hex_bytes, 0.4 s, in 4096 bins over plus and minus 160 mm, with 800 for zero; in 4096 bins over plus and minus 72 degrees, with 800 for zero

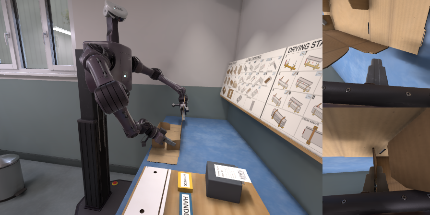R 78 391 795, 83 54 15, -17 -1 98, 2. L 194 365 1184, -3 70 -71, 20 70 68, 0. Base. Camera 437, 1 22 98, 100 -3 0

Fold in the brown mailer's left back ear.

8017FA803800800800FFF71C8139D78087D782DFFE800800800
